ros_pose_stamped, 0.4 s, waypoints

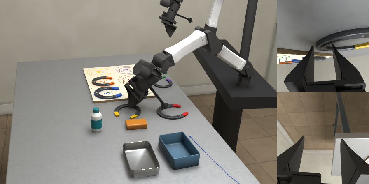R 340 -295 105, 38 0 -92, -1 100 0, 75. L 629 473 14, 64 -30 -70, 44 90 1, 38. Camera 748 1897 778, -9 -89 -44, -100 9 2
right_pose: {position: {x: 0.3396, y: -0.2947, z: 0.1045}, orientation: {x: -0.005, y: 0.981, z: 0.000, w: 0.196}}
right_gripper: {position: 0.0749}
left_pose: {position: {x: 0.6289, y: 0.4729, z: 0.0138}, orientation: {x: 0.212, y: 0.898, z: -0.081, w: 0.376}}
left_gripper: {position: 0.0380}

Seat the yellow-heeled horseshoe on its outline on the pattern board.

right_pose: {position: {x: 0.3396, y: -0.2945, z: 0.1043}, orientation: {x: -0.005, y: 0.981, z: 0.000, w: 0.195}}
left_pose: {position: {x: 0.6275, y: 0.4700, z: 0.0131}, orientation: {x: 0.211, y: 0.898, z: -0.089, w: 0.375}}
left_gripper: {position: 0.0090}
